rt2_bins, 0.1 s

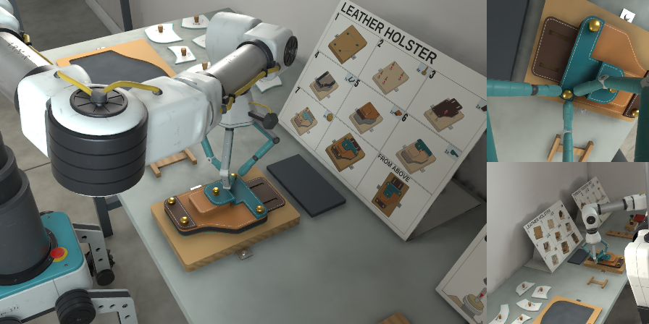R 424 -386 24, -7 -10 -99, -99 14 6, 20, tips 0 -17 167, 14 8 167, -14 8 168. Base. Camera 91 -1044 704, 36 67 -64, 88 -47 0

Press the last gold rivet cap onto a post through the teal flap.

0 128 128 127 128 128 128 225 128 128 128 128 128 128 128 128 128 128 128 128
